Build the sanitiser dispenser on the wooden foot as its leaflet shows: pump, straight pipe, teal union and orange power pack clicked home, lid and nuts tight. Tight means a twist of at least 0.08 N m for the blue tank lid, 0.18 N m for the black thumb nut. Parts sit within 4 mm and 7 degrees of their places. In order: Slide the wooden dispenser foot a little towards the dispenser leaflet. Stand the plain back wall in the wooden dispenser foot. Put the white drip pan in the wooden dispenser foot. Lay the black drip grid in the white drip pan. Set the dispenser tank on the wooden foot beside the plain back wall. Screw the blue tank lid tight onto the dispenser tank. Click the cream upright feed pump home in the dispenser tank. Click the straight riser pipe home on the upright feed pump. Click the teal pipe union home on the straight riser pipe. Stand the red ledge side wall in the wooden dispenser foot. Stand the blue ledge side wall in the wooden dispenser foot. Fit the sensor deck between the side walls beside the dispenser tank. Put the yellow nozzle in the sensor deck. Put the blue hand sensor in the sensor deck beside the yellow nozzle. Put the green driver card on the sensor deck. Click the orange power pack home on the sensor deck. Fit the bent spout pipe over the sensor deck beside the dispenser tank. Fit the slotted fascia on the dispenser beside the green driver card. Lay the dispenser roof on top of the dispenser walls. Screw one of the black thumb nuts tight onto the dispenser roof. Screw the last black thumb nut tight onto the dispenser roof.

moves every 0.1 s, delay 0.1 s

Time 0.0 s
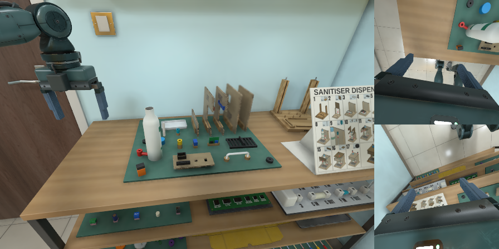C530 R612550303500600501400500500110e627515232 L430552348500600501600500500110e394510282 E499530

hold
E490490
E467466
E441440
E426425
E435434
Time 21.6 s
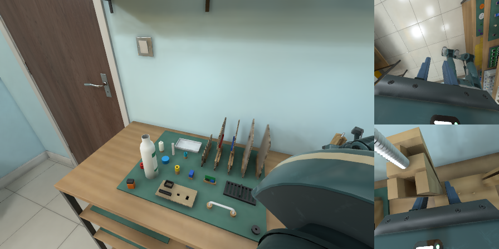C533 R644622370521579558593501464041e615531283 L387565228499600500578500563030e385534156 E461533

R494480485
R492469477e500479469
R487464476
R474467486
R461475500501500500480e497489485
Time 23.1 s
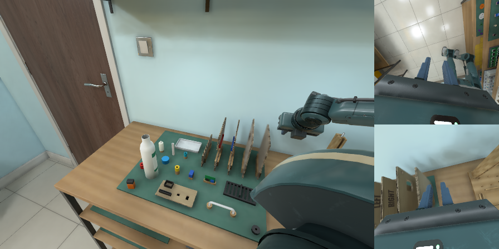C533 R586588374523575562593501464021e614525281 L387565227499600500578500563030e385534156 E461533

R475505507
R491511502
R500511500
R500507500
R500503500
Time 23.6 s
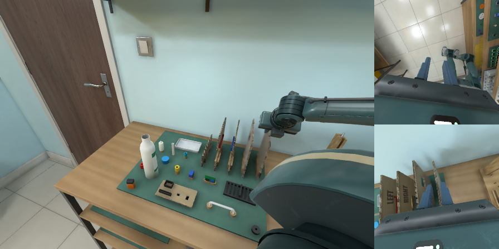C533 R580591375523575562593501464021e613527287 L387565228499600501578500563030e385534156 E461533

R500502500
hold
hold
hold
R501508500500500499496
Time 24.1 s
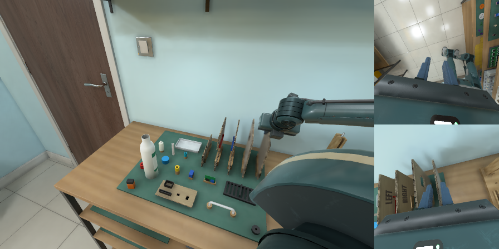C533 R580592375523575562593501464021e613527287 L387565228499600500578500563030e385534156 E461533

R501516501501500499500
R501520501
R500519500
R500511499e500505503
R500503499
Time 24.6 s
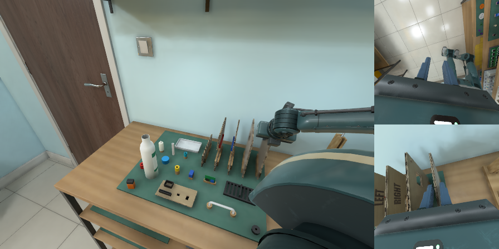C533 R580600376524574563593501464017e613529290 L387565227499600500578500563030e385534156 E461533

R500500500
R500500500500500500496
hold
R500500500500500500497
R500500500500500500497
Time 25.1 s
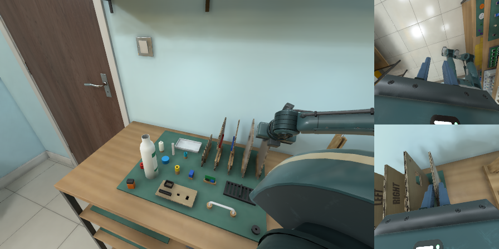C533 R580600376524574563593501464010e613529290 L387565228499600500578500563030e385534156 E461533

R500500500500500500497
hold
R500500500500500500497
hold
hold
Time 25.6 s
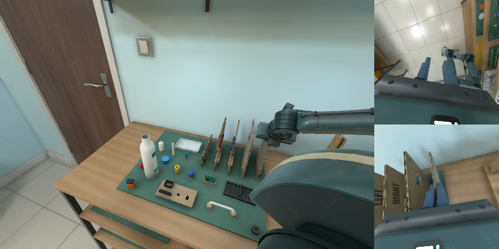C533 R580600376524574563593501464005e613529290 L387565228499600500578500563030e385534156 E461533

R500500500500500500506
hold
hold
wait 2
R500487500
R500472500
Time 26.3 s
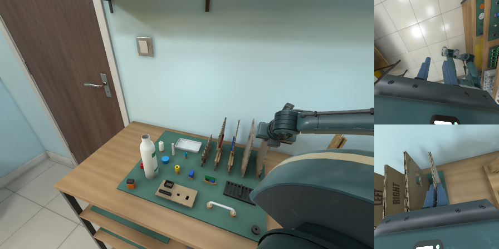C533 R580600376524574563593501464005e613529290 L387565228499600500578500563030e385534156 E461533

R500458498500501500500e503493485
R502451495500503500500e502495485
R507455484500508500500e502494482
R512465472500514500500e502492479
R515474465500518499500e502492479
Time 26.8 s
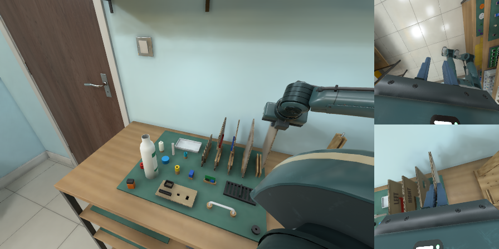C533 R582578370529574560590501456005e614525280 L387565227499600500578500563030e385534156 E461533

R516479462500519499500e501494480
R517480462500520500500
R518481463500520500500
R520482468499520500500
R522482472499520500500
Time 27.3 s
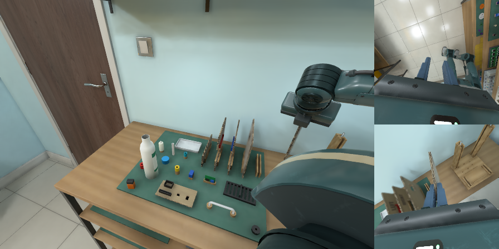C533 R591566351548574547569501428005e614521269 L387565228499600500578500563030e385534156 E461533

R525483478500520500500
R528484483500520500500
R531484489500520500500e498495495
R534485494500519499500e498496500
R538485500500519499500
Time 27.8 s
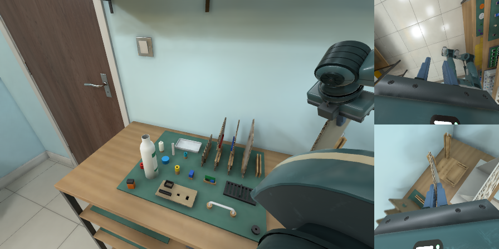C533 R605557341561575526538501408005e613517264 L387565227499600500578500563030e385534156 E461533

R540486507500519500500
R542487514500519500500
R545487519500519499500
R547488523500518499500
R547490526501517499500e492492533
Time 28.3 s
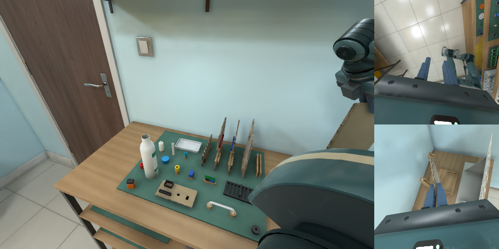C533 R628550346566575502503500400005e611514275 L387565228499600501578500563030e385535156 E461533

R546490528501516499500e489493539
R544489527500515499500
R541491525500514499500
R536492523501512498500
R530494518501510499500
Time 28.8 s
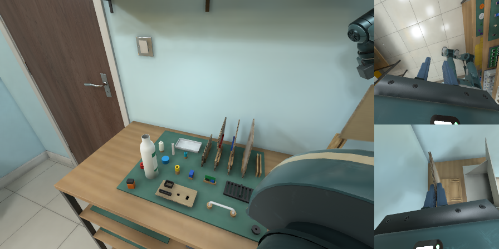C533 R651545360564575483474500403005e605515298 L387564227499600501578500563030e385534156 E461533

R521496512500507499500
R513499508500504499500
R506502505500502499500
R503503502
hold
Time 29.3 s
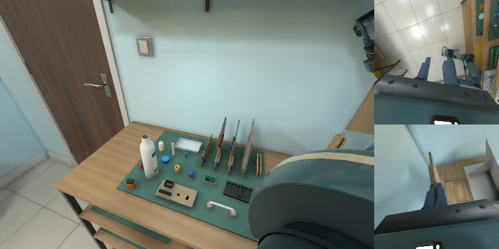C533 R660544365562575476464501407005e600518308 L387565228499600501578500563030e385534156 E461533

R500501500
hold
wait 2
R500501500
R500503500
R500505500
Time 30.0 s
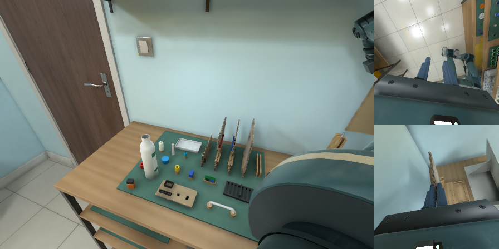C533 R660544365562575477464501407005e601518308 L387565228499600500578500563030e385534156 E461533

R500506500
R500506500
R499506500
R499506500
R500505500
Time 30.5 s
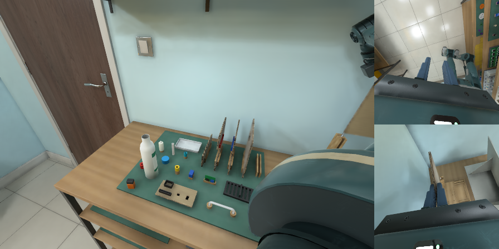C533 R660548365562575477464501407005e602520307 L387565228499600500578500563030e385534156 E461533

R500505500
R500506500
R500506500
R500505500
R500505500500499501500
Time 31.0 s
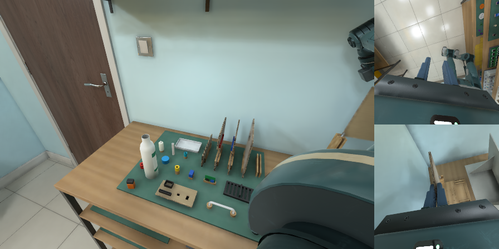C533 R660551365562575477464501407005e602521307 L387565228499600500578500563030e385534156 E461533

R500506500
R500505500500500500500
hold
hold
hold
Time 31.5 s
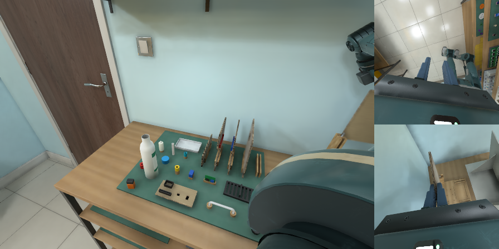C533 R660553365562575477465501407005e603522306 L387565228499600500578500563030e385534156 E461533

R500504500
R500514500
R500526500
R500535500
R500540500
R500541500
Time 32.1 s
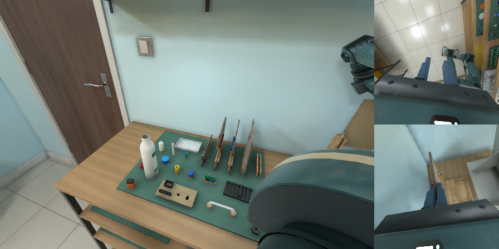C533 R660565365562575477464501407005e605526305 L387565228499600500578500563030e385534156 E461533

R500540500
R499540500
R500540500
R500538500
R500533500
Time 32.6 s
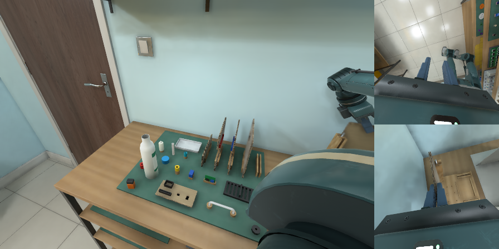C533 R660587365562575477464501407005e605531307 L387565228499600500578500563030e385534156 E461533

R500523500
R500514500
R500510500
R500507500
hold
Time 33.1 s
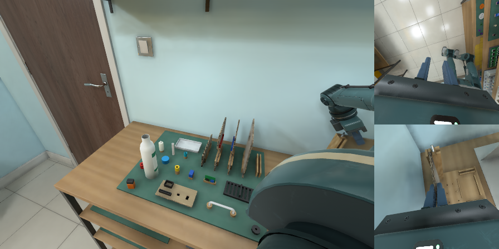C533 R660597365562575477464501407005e605534309 L387565228499600500578500563030e385534156 E461533

hold
R500501500500500500510
hold
hold
hold
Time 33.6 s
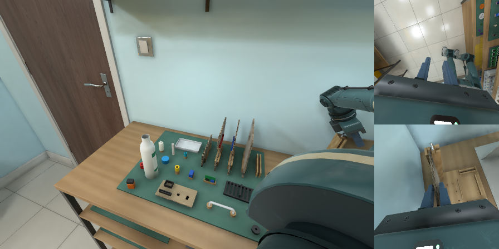C533 R660598365562575477464501407015e605534309 L387565228499600500578500563030e385534156 E461533

R500499500
R500491500
R499480499
R495472490
R489469479
R484471470
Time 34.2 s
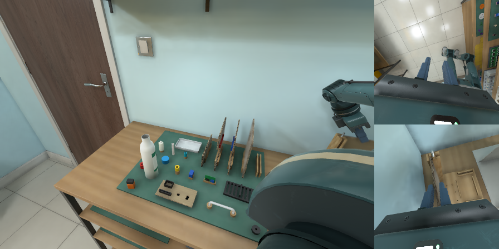C533 R657587361562575477465501406015e607526302 L387564227499600500578500563030e385534156 E461533

R481475466
R483482469
R488489476
R493495487
R497500495
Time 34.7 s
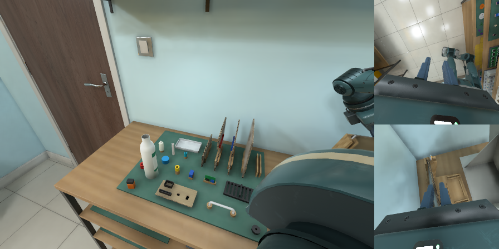C533 R650578348563574478465502406016e609515289 L387565228499600500578500563030e385534156 E461533

hold
hold
B503502503
B511507511
B520513520
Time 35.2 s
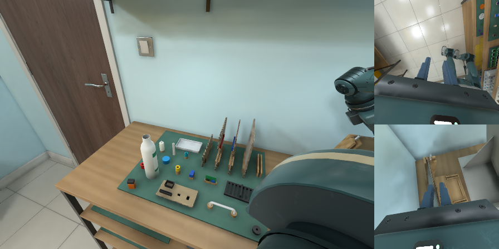C533 R650578347563575477464502407016e608515289 L386564228499600501578500563030e384534156 E461533

B522514523
B515509515
hold
hold
hold
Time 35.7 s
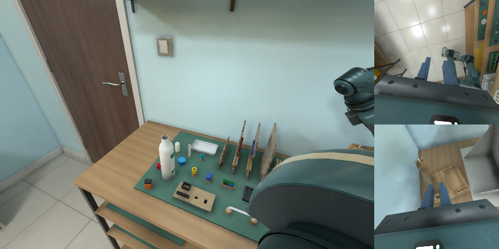C533 R650579347562575477464501407015e608515289 L387564228499600501578500563030e384534156 E461533

hold
hold
hold
hold
hold
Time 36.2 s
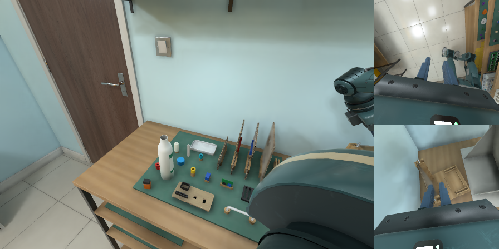C533 R650579347562575477464501407015e609515289 L387564228499600500578500563030e385534156 E461533

hold
hold
R488499500500500501540
R474498500501500503540
R461499502502500505540
R452501505503500506540
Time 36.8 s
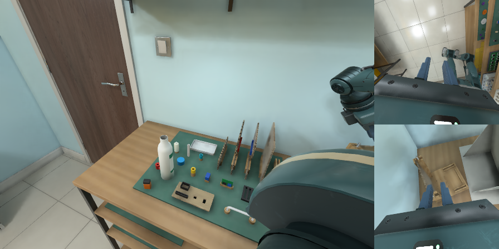C533 R642578348560577478464501407029e609514288 L387565228499600500578500563030e385534156 E461533

R447503508502501507540
R446504511502501507540
R447505514502500508536
R447505517503500508500
R448504520503501508500
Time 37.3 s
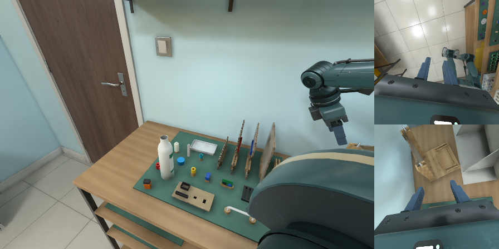C533 R614580353550585482464501407074e608518295 L387565228499600500578500563030e385534156 E461533

R450505522503501508500
R451505525503500508500e491519529
R452505526503500508500e489526532
R453506528503500508500
R455505529503500508500
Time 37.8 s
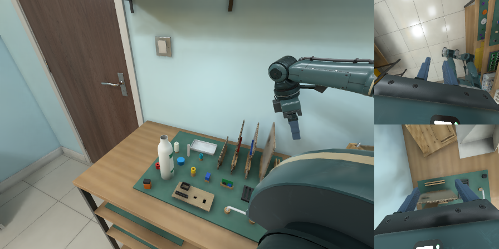C533 R585582368535593487463501407088e603532311 L387565228499600501578500563030e385534156 E461533

R469504520502500505500
R482502511501500503500
R489501507
R491501506501500501500
R491502507501500502500
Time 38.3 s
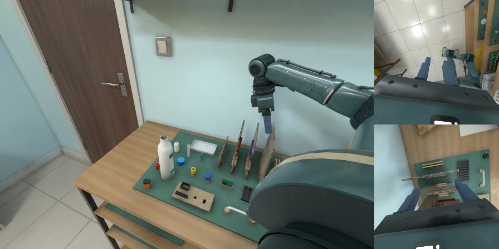C533 R574584375529595489463501407088e598544319 L387565228499600500578500563030e385534156 E461533

R490502506e494506507 Le501500500
R490501507501500501500e493503507 Le501500500
R489500508501500502500e494503507
R489500507501500502500e494504507
R478503514501500503500e485507515
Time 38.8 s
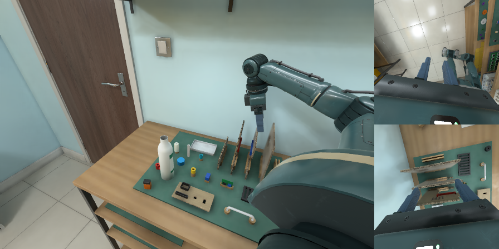C533 R569584379526596490463500407088e594547323 L387565228499600501578500563030e385535156 E461533

R463505524502500506500
R455507530503500507500
R453510530503500508500
R456514529503500508500
R457519528504501507500
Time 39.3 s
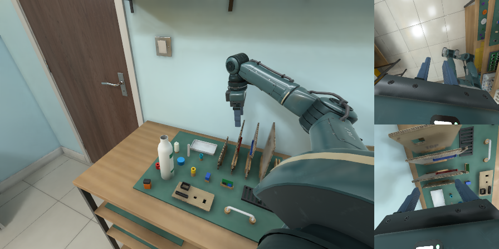C533 R546589394513599494462499407088e576553335 L387564228499600500578500563030e385534156 E461533

R460526526504501506500
R463532524503500506500
R468538521502500506500
R473543519502500505500
R479547515502500504500
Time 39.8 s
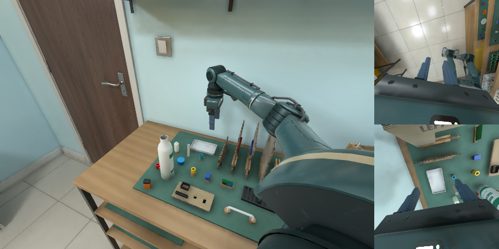C533 R527606407503600498462499408088e559560341 L387564228499600500578500563030e385534156 E461533

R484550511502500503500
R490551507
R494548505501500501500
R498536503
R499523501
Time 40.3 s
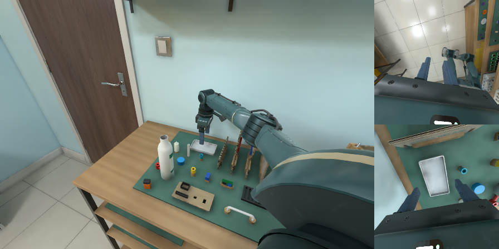C533 R522630410500600499461499408088e548568341 L387564227499600500578500563030e385534156 E461533

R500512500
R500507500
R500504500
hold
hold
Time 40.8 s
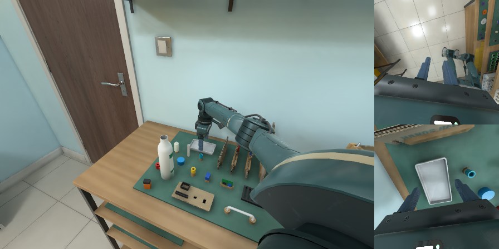C533 R522635410500600500462500408088e547570340 L387564228499600500578500563030e385534156 E461533

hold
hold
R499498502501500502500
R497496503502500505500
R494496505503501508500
